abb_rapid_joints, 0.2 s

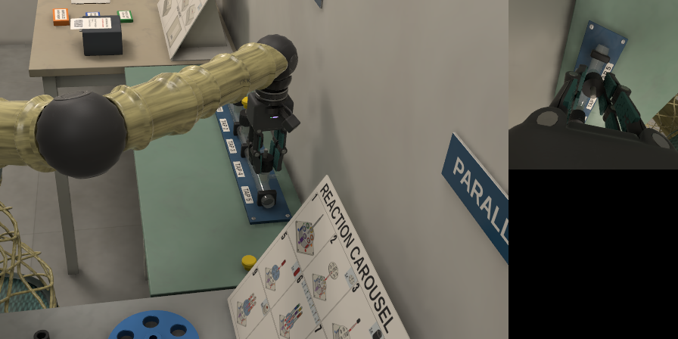R joints 115 37 68 98 -71 -81 133, 770 -129 100, 0 1 -100, -98 -22 0, 31. Torso joints 471. Camera 616 -1268 881, 9 81 -58, 100 -7 7
MoveAbsJ [115.2,36.5,67.7,97.6,-70.7,-80.9,132.8], vmax, fine, tool0;
g_MoveTo 30.8;
Set_torso [470.7];

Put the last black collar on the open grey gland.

MoveAbsJ [117.0,35.7,64.8,97.5,-68.9,-79.2,155.6], vmax, fine, tool0;
g_MoveTo 25.7;
Set_torso [469.8];
